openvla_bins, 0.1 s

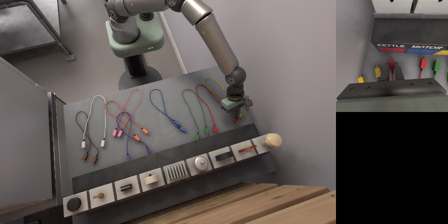R 315 29 806, 23 75 62, -91 40 -15, 13. Camera 804, 0 -37 -93

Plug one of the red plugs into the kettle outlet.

130 130 129 128 129 135 1
